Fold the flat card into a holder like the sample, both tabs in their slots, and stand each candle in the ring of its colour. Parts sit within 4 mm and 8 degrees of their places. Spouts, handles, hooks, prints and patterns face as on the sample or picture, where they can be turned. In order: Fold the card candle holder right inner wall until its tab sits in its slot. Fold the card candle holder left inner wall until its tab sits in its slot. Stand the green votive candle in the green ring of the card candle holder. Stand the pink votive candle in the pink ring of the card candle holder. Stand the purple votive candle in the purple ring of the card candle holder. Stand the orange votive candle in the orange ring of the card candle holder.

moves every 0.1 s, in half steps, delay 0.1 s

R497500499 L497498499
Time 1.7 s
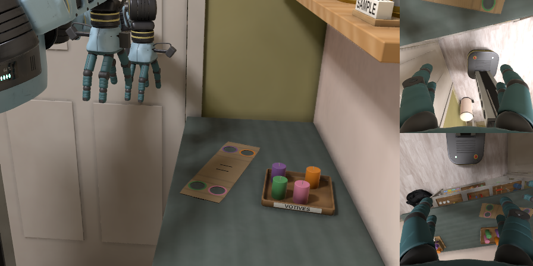C523 R450573487500600500527500596112t519434631i519566631m481566631r481434631e424530416 L463592544500600500473500404111t519566631i519434631m481434631r481566631e441554615

B503500497
B512500491
B524500482
B535501474
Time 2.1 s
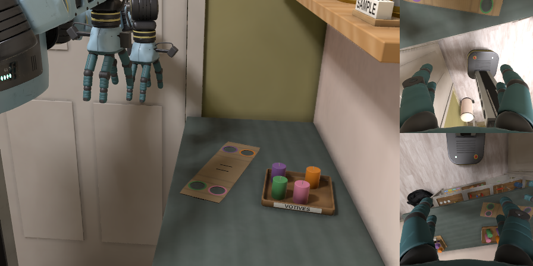C523 R453573483500600500530500595112t519434631i519566631m481566631r481434631e426530413 L467591541500600500470500405111t519566631i519434631m481434631r481566631e449554612

R508502493 B543501468
B548500465
B548500464
L493498498 B545500465
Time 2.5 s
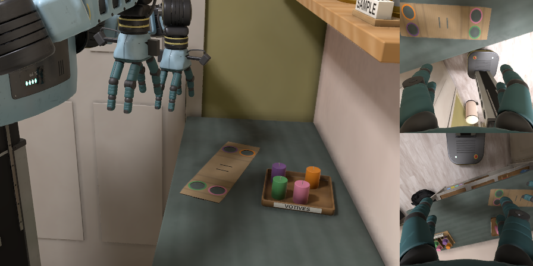C523 R471573468499600500540500592112t519434631i519566631m481566631r481434631e435530401 L491592524499600500460500408111t519566631i519434631m481434631r481566631e478554597

B540500469
B532500476
B521500485
B509500493
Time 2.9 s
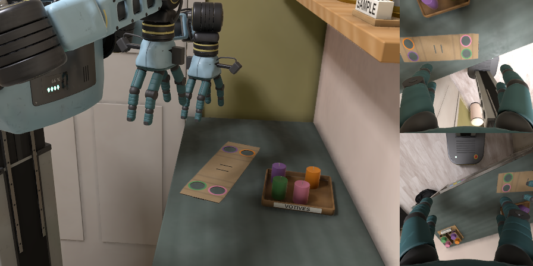C523 R481573456499600500547500589112t519434631i519566631m481566631r481434631e440530392 L505592510500600500454500411111t519566631i519434631m481434631r481566631e498554584

hold
hold
hold
hold
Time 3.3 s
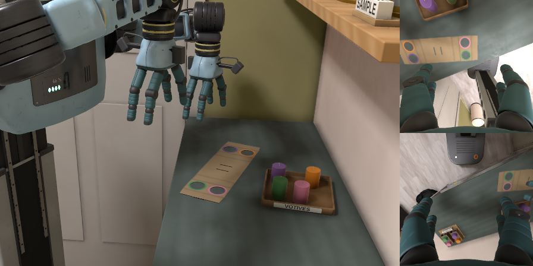C523 R480573457500600500547500588112t519434631i519566631m481566631r481434631e440530392 L504591510500600500453500412111t519566631i519434631m481434631r481566631e498554584

hold
hold
hold
hold
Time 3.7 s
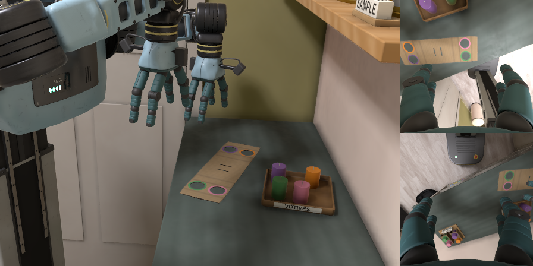C523 R481573456500600500547500588112t519434631i519566631m481566631r481434631e440530392 L505592510500600500453500412111t519566631i519434631m481434631r481566631e499554584

R496502499 L496502499
R497516499e500516500 L497514499e501516497
R499534498e500536500 L499532498e501534497
R497550499e500552500 L497550499e502552499
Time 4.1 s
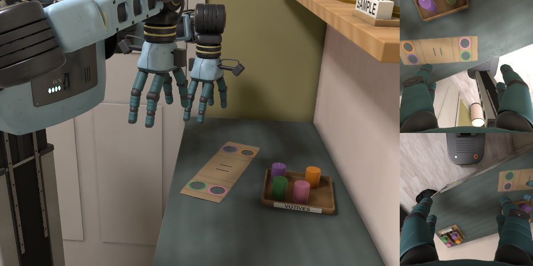C523 R481576456500600500547500588112t519434631i519566631m481566631r481434631e440532392 L505594510500600500453500412111t519566631i519434631m481434631r481566631e499556584

R497560499e502560499 L497562499e500560500
R496562499e501560497 L496564499e500558500
R497558499e502556499 L497558499e500554500
R497550499e500550500 L497546499e502550499
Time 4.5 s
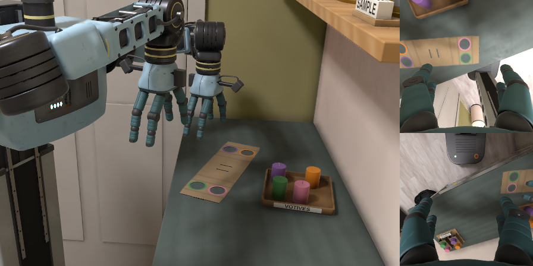C523 R481586456500600500547500588112t519434631i519566631m481566631r481434631e440542392 L505605510500600500453500412111t519566631i519434631m481434631r481566631e498566584

R497534499e499542503 L497532499e503544497
hold
hold
hold
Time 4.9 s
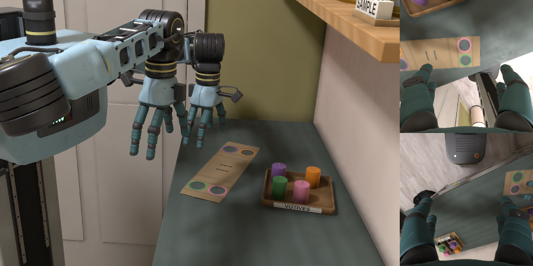C523 R481590456500600500547500588112t519434631i519566631m481566631r481434631e440547392 L505609510500600500453500412111t519566631i519434631m481434631r481566631e499571584

hold
R512518505500498500500t500506500i500494500m500494500r500506500 L509500522
R530538509500496500500t500512500i500488500m500488500r500512500 L522500550500498500500
R549564516500494500500t500512500 L538502580500496500500
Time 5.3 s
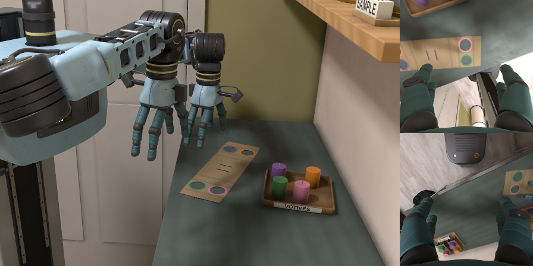C523 R483593456499600500546500589105t519440632i519561632m481561632r481439632e442548393 L507609513500600500453500412111t519566631i519434631m481434631r481566631e496570587

R560582518499492498500t500511500i500489500m500489500r500511500 L547504600500496500500
R560598518499492498500t500511500i500489500m500489500r500511500 L552506611502496499500
R554608516499492498500t500511500i500489500m500489500r500511500e533548529 L554508615502496499500
R542614512501494497500t500511500i500489500m500489500r500511500e527550525 L554512615502494499500
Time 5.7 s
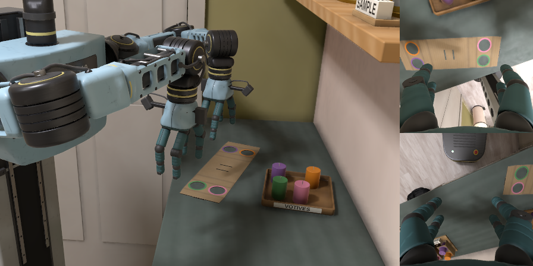C523 R493608460499600500542501591078t519454631i519548632m481548632r481452632e448556399 L516610531499600500456499410111t519566631i519434631m481434631r481566631e482566598

R530618509501496497500t500511500i500490500m500490500r500510500e521550520 L554518615
R518614505t500511500i500489500m500489500r500511500 L554524615501496497500
R507606502t500504500i500489500m500489500r500510500 L553534613501496497500
R500584500t500505500i500496500m500496500r500504500 L551550606501496497500
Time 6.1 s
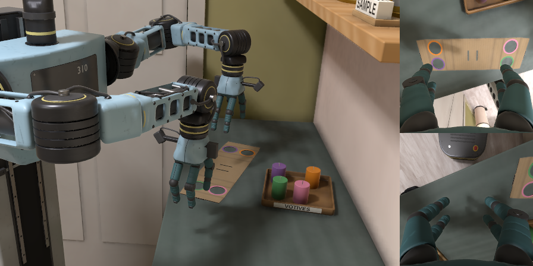C523 R498627461499600500540500591054t519466631i519536632m481536632r481464632e451564401 L525614550499600499458499409111t519566631i519434631m481434631r481566631e470562604

R497562499i500496499m500496499r500505499 L543566593502496499500
R497536499t500507499i500493499m500493499r500507499 L529582564
Rt500501499i500499499m500499499r500501499 L513590536
Ri500499500m500499500r500501500 L504582513
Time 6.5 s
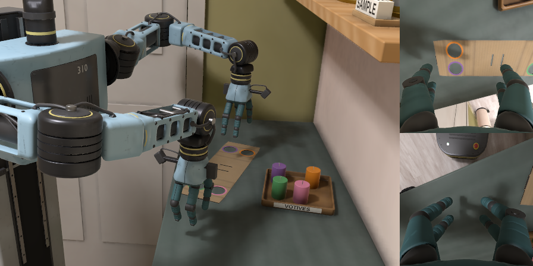C523 R498635461500600500540500591043t519471631i519530631m481530631r481470631e451568401 L531627563499600500460499409111t519566631i519434631m481434631r481566631e468561604

Rt500498500 L499564503
L497536499
hold
hold
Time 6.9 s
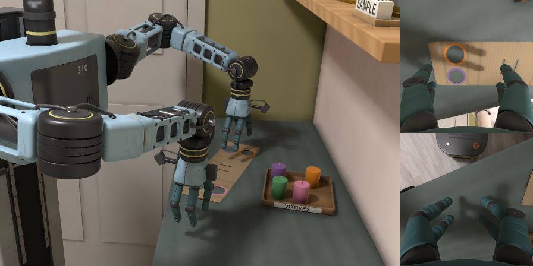C523 R498635461500600500540500591047t519469631i519531631m481531631r481469631e451568401 L531635563499600500460500409111t519566631i519434631m481434631r481566631e469561604

L497500499
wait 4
R496498499 L495496497
hold
hold
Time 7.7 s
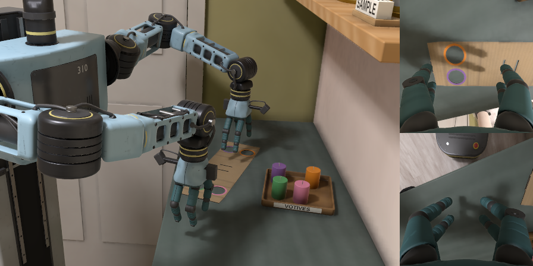C523 R497635461500600500540500591047t519469631i519531631m481531631r481469631e451568401 L531635563499600500459500409111t519566631i519434631m481434631r481566631e469561604

hold
hold
R497500499 L498510501
L500524500
R497502499 L500534500
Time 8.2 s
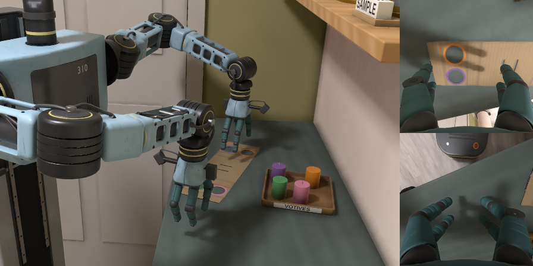C523 R497635461500600500540500591047t519469631i519531631m481531631r481469631e451568401 L531636563500600500460500409111t519566631i519434631m481434631r481566631e470561604

L499538498499500498500
R497502499 L497538499
R497504499 L496534499
R497504499 L496524499
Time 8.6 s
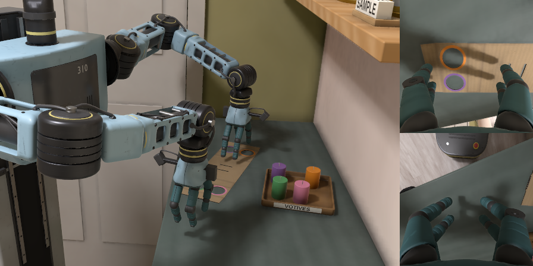C523 R497636461500600500540500591047t519469631i519531631m481531631r481469631e451568401 L531643563500600500460500409111t519566631i519434631m481434631r481566631e471562603

R497506499 L497516497
R498506501 L496508489
R500508500 L494504475
R500508500 L491504452
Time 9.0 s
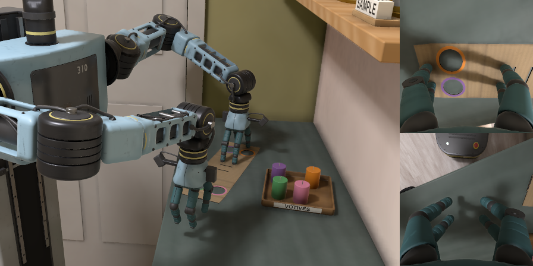C523 R497637461500600500540500591047t519469631i519531631m481531631r481469631e451569401 L531645562500600500460500408111t519566631i519433631m481433631r481566631e472563603

R499508498500498500500 L486504431
R499508498 L483504407
R499508498 L480504391
R497508499 L477504381i500502501m500502501
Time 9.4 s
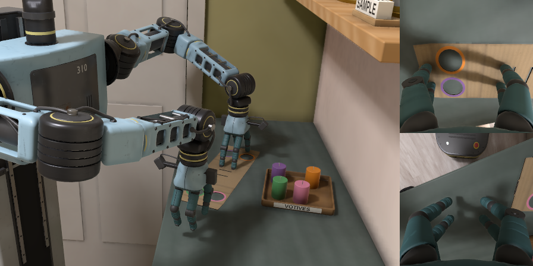C523 R498638461500600500540500592047t519469631i519531631m481531631r481469631e451570402 L529645551500600500460500409111t519566631i519433631m481433631r481566631e478566600

R498508501 L476502380
R498510501 L477502390
R498510501 L479504402
R497512499 L484504423e545526463
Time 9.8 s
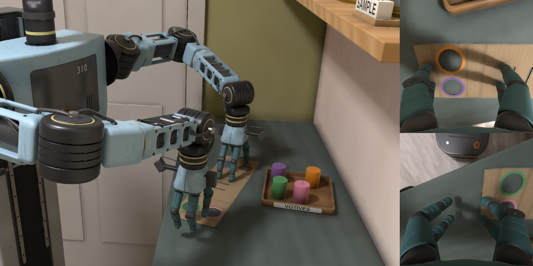C523 R498640461500600500540500592047t519469631i519531631m481531631r481469631e451571402 L526645532500600500460500409111t519566631i519433631m481433631r481566631e488573594

R497510499 L488504443i500503501m500503501e535514470
R497508499 L492502467e521506481
Le511506488
hold
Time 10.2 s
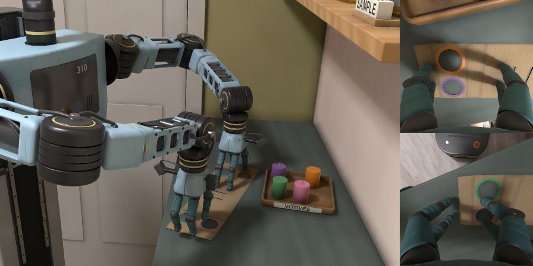C523 R498642461500600500540500592047t519469631i519531631m481531631r481469631e451572402 L525645523500600500460500409111t519566631i519434631m481433631r481566631e492575590

L497504497
Lm500503501
hold
R498500501 Li500503501
R499504503 L497508499
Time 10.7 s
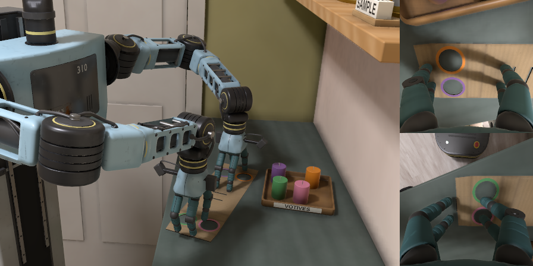C523 R498642461500600500540500592047t519469631i519531631m481531631r481469631e451572402 L525645523500600500460500409111t519566631i519434631m481434631r481566631e492575590

R499508503500502500500 L497510499
R501512502 L497512499
R500516500 L497516499
R500516500 L497518499
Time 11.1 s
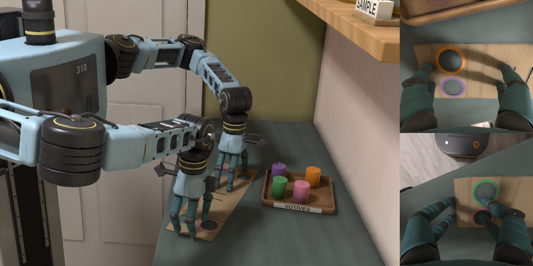C523 R498643462500600500540500592047t519469631i519531631m481531631r481469631e451573403 L525645523501600500460500409111t519566631i519433631m481433631r481566631e492575590

R500514500 Lm500504502
Li500504502
Lm500505502
Li500505502
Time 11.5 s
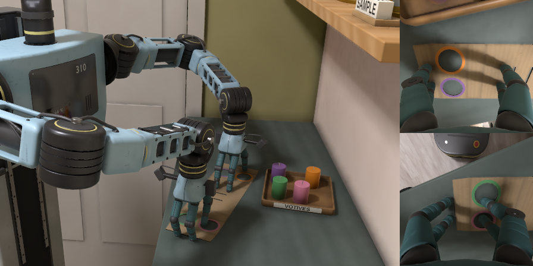C523 R497645462500600500540500591046t519469631i519531631m481531631r481469631e452574403 L525645523501600500460500409111t519566631i519433631m481433631r481566631e492575590

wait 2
Rt500512500i500488500m500488500r500512500 Li500505502m500506502
hold
Rt500512500i500488500m500488500r500512500
Rt500511500i500488500m500488500r500512500 Lr500499501
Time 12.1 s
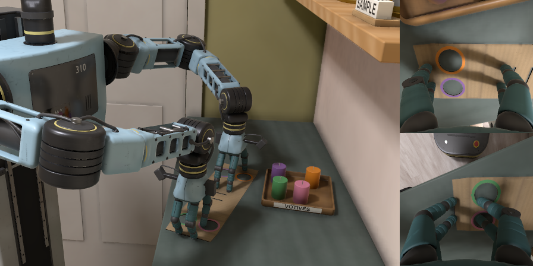C523 R497645461500600500541500591027t519478631i519522631m481522631r481477631e452573403 L525645523501600500460500409111t519566631i519433631m481433631r481566631e492575590

Rt500503499i500496499m500496499r500505499 Li500506502m500506503
Rt500506498i500493497m500490497r500509497
Rt500510495i500488494m500485493r500513494
R500504500t500510496m500486494 Lm500507503
R501502502493500504500
R504500505478500511500
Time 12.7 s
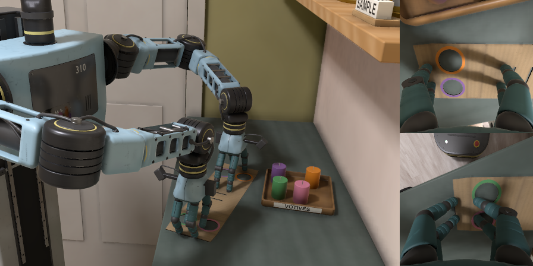C523 R497645461500600499540500591025t519479631i519519630m481521631r481479631e452573404 L525645523501600500460500409111t519566631i519434631m481433631r481566631e492575590

R506498506465500515500i500488496
R507496508457500518500 Lm500507502
R507496510456500520500e531490603
R507498510454500521500 Lt500499501i500506503m500507502
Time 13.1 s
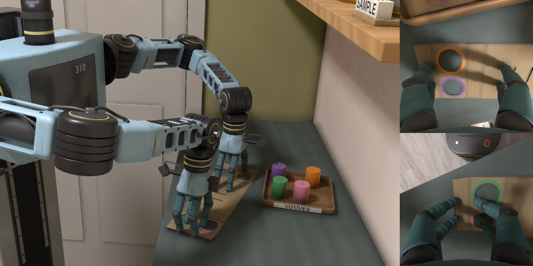C523 R498644462492598481539521589024t519478631i519519630m481521630r481479631e457572417 L525645523501600500460500409111t519566631i519434631m481433631r481567631e492575590

R505498509463500516500 L497518499
R504500505476500510500 Lr500498501
Lm500507502
Li500506502
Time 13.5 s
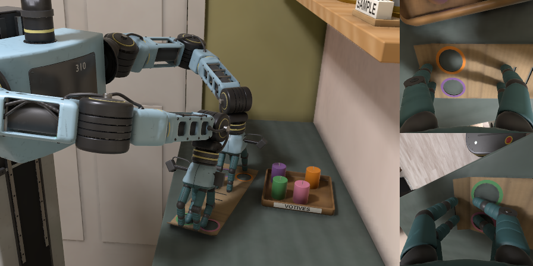C523 R499644463483591462537541583023t519479631i519518630m481520630r481479630e459572429 L525645523501600500460500409111t519567631i519434631m481434631r481567631e492575590

Lr500497500
hold
R499500498502500499500 Lt500498500m500507503
R497496490515500493500t500503499i500496499m500495499r500506498 Lr500497501
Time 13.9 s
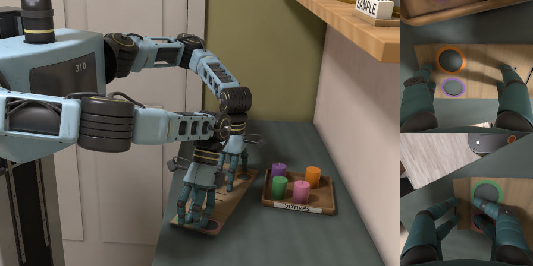C523 R499644463483591461537542583023t519479631i519518630m481520630r481480630e459572430 L525645523501600500460500408111t519567631i519434631m481434631r481567630e492575590

R495490483531498486500t500492501i500510501m500508501r500493501
R493488477553498477500t500484501i500518501m500517501r500483501
R492490475574500468500t500483501i500520501m500519501r500481501e442498332
R491490480593500462500m500514500r500486500 Lr500496502
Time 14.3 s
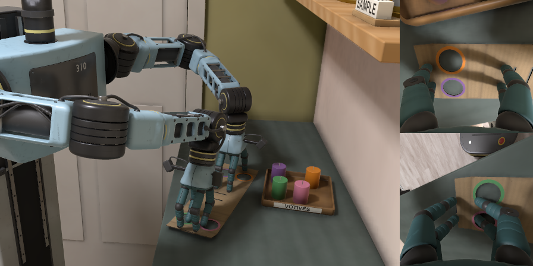C523 R498643461492598480539521590043t519469632i519528631m481529631r481472631e455571410 L525645523501600500460501408111t519566631i519434631m481434631r481567630e492575590

R490486482604500456500i500507500m500506500 Li500507502
R490482482606500456500r500498500
R489480480601502455500 Lt500498501
R492482482590502459500 Lm500508503
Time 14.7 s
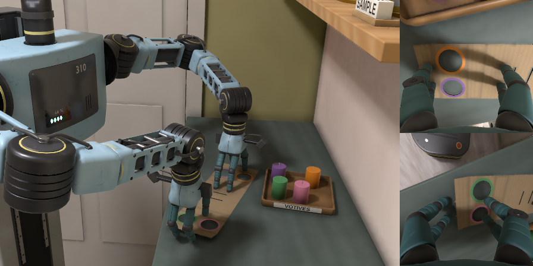C523 R497641460515592537536460584060t519462631i519538631m481538631r481462631e434581383 L525645523501600500460500408111t518566631i519434631m481433631r481566631e492575590

R496486487575502465500e385570449 Lr500496502
R503490495551502475500e429546476
R508492506529502486500
R509488514507500496500 Lm500509503
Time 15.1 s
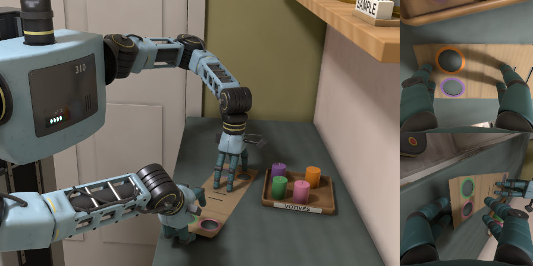C523 R497638459530566569526425560060t519462631i519538631m481538631r481462631e419590376 L525645523501600500460500408111t518566631i519433631m481433631r481566631e492575590

R509484516494500502500 Lt501498501
R509480522483500507500
R514478529478500509500t500502500 Li500508503
R515480535478500509500i500496500m500496500r500505500 Lt500498501
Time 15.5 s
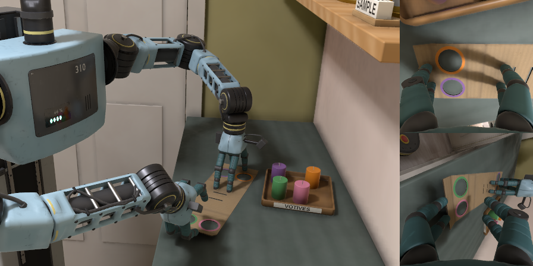C523 R498635461529569567527427563062t519460631i519538631m481538631r481461631e424586378 L525645523501600500460500408111t519566631i519433631m481433631r481566631e492575590

R518488536482500508500t500507499i500490499m500490499r500510499
R517498534493500504500t500510499i500486498m500486498r500515498 Lm500510504
R516506531504500499500t500508499i500490499m500491499r500512499
R513512527515500493500t500502500i500498500m500498500r500504500 Lt500498501
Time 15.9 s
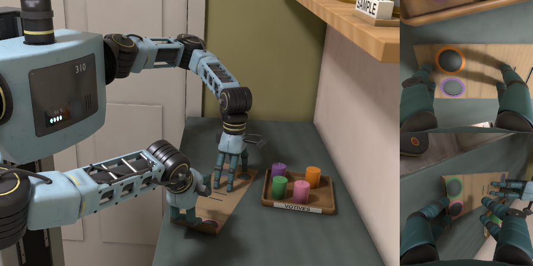C523 R500633467526575560530434569045t519468631i519529630m481528630r481469630e431584382 L525645523501600500460500408111t519566631i519434631m481433631r481566631e492575590

R510514524520500491500t500497501i500504501m500504501r500498501 Li500508503
R509518520520500491500t500495501i500508501m500508501r500493501 Lm500510503
R507520517518500492500t500493501i500510501m500510501r500490501
R506522513i500508500r500492500
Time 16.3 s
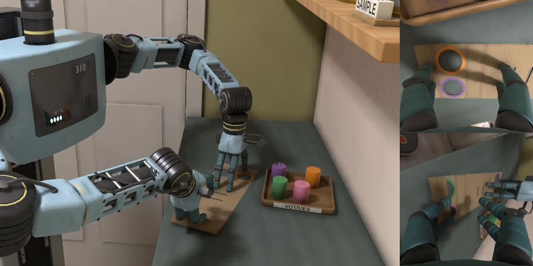C523 R502635471529568568527426562050t519466631i519531631m481531631r481468631e430590383 L525645523501600500460500408111t519566631i519434631m481434631r481566631e492575590

R505520509t499495500r500496500 Lr500496502
hold
R501508502 Li500508503
hold
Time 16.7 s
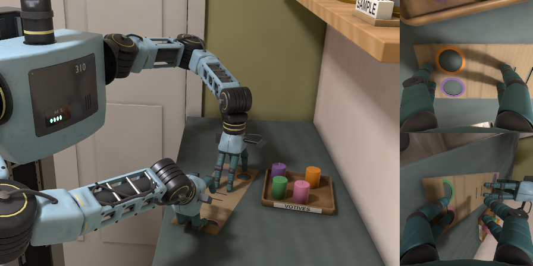C523 R503638472530565570526424559058t518463631i519538631m481537631r481464631e430592384 L525645523501600500460500408111t519566631i519434631m481434631r481566631e492575590

Rt500495500r500498500
Rr500497500
hold
R503502501t500494500r500496500
R502496499
R498486492t500494500e495488491
R495472483r500497501e488480483
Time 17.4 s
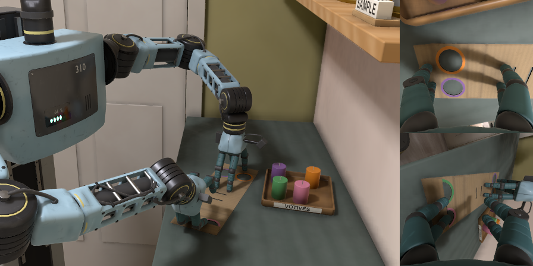C523 R503637472530565570526424559062t518460631i519538631m481537631r481461631e430591383 L525645523501600500460500408111t519566631i519434631m481434631r481567631e492575590

R485472473r500500501
R471482463t500499500r500501500 Lr500495501
R465502463t500502500r500502500
R463520470t500504500
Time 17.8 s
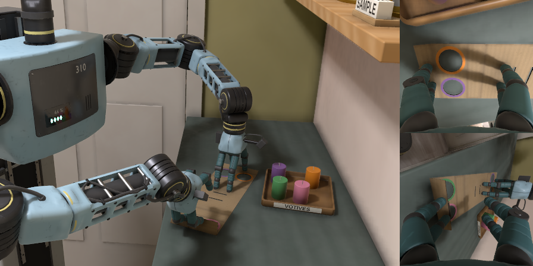C523 R499634467530565570526424559064t518458631i519538631m481537631r481461631e425589379 L525645523501600500460500408111t519566631i519434631m481434631r481566631e492575590

R474528485504500499500
R487528498509500495500
R499520509509500495500 Lr500495502
R506514511 Li500509502
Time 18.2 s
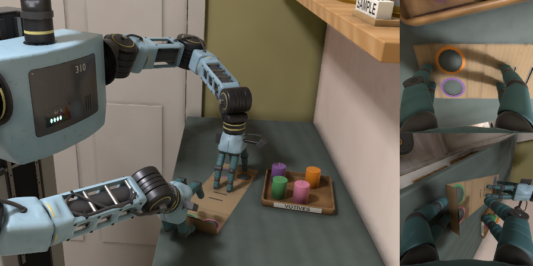C523 R495638465532561572524421556060t518461631i519538631m481537631r481462631e420592378 L525645523501600500460500408111t519566631i519434631m481434631r481566631e492575590

R509508514504500499500 Lt500497500
R507504517
R507496515
R504484513 Li500508503
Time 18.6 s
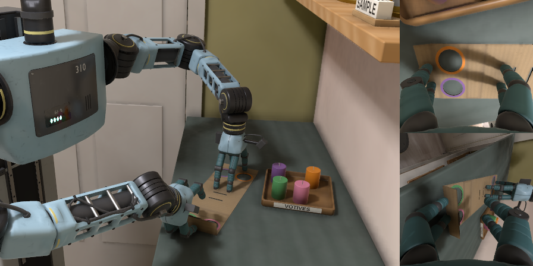C523 R497638467532560573524420555060t518462631i519538631m481537631r481462631e421593379 L525645523501600500460500408111t519566630i519434630m481434631r481566631e492575590

R506474513496500501500
R507464515493500504500e525468500 Lm500511504r500495503
R510462524485500507500t500502500 Lt500498502i500509504
R515462533476500512500t500503501r500503500
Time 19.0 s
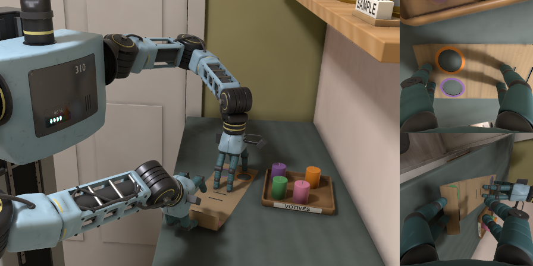C523 R497633469531564570526423559062t518460631i519538631m481537631r481459631e425588379 L525645523500600500460500408111t519566631i519433631m481433631r481566631e492575590

R517464541474500510500r500504500
R519468546480500509500t500505500r500505500
R519470546490500503500r500505500
R518474543502500499500t500504500r500505500 Lr500495501
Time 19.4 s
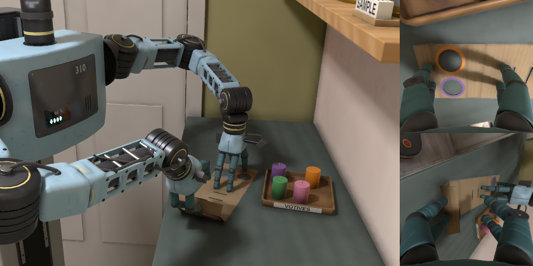C523 R500627475527574562530433568060t518462631i519538631m481537631r481462631e435581384 L525645523501600500460500408111t519566631i519434631m481434631r481566632e492575590

R517478541513500494500t500503500 Li500509503
R516482537522500491500r500502500 Lr500495501
R516490537525500488500 Lt500498500m500511503
R515502535524500490500t500499500r500499500
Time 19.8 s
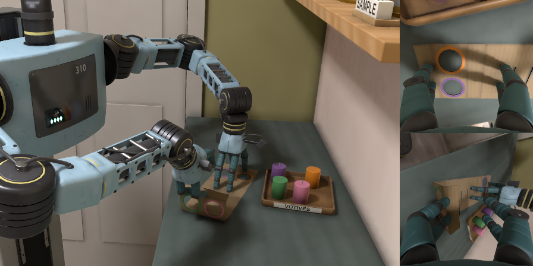C523 R503624482530567568527426561057t518465631i519538631m481537631r481465631e437584386 L525645523501600500460500408111t519566631i519434631m481434631r481566631e492575590

R517512534t500498500
R514526531502500499500t500497500r500498500 Lt500498501
R510534524491502499500
R503536516482502491500r500498500
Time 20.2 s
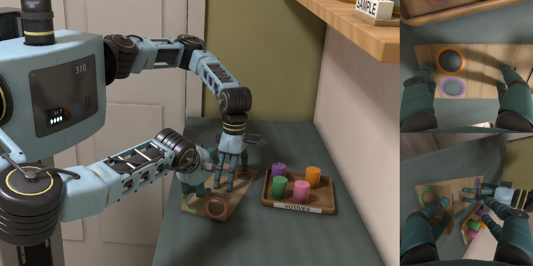C523 R505627487531563571525423558057t518464631i519538631m481537631r481464631e439587390 L525645523501600500460500408111t519567631i519434631m481434631r481567631e492575590

R497534509477502482500t500496500r500497500
R491528505475502474500e510484505 Lr500494503
R492514509479500475500t500497500e510484505
R497498511486500483500t500499500
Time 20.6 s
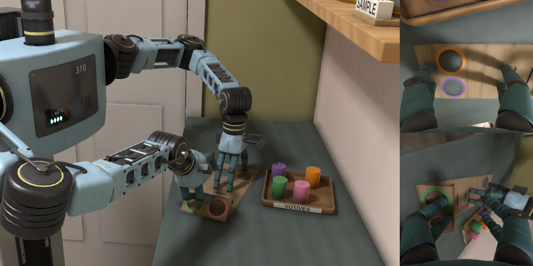C523 R504632489540568562516428568061t518461631i519538631m481537631r481462631e441585391 L525645523501600500460500408111t519567631i519434631m481434631r481567631e492575590

R503488516t500501500 Lm500510504
R509484520496502499500 Li500508502
R514486529494502500500 L497516499t500497502
R516492537491502499500t500502500 L497512499r500494502
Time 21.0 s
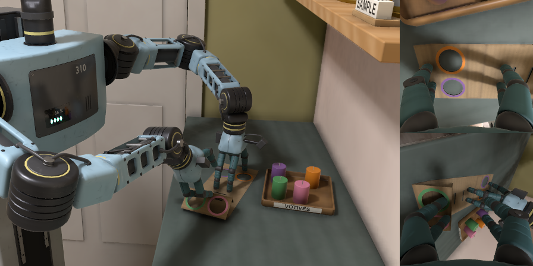C523 R505630492542569559515431571062t518460631i519538631m481537631r481461631e444584394 L525645523501600500460500408111t519566631i519434631m481434631r481566631e492575590

R515498541488502495500r500501500 L497510499r500494502
R515504539487502494500t500503500 L497506499r500494502
R510506532491502492500 Lm500510503
R508506525t500503500 L497506499
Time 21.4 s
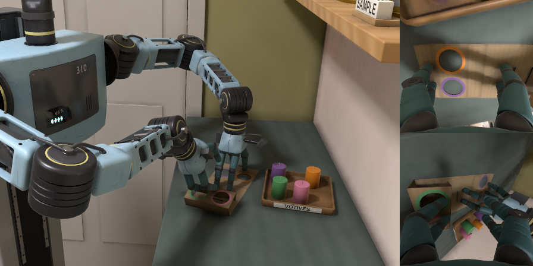C523 R508630498545572554513435575061t519461631i519538631m481537631r481462631e449583401 L525645523500600500460500408111t519566632i519435631m481434632r481566631e492575590

R505504515 Lt500497501i500507503
Lt500497500
R499502503 Li500506503
Li500506502m500509503
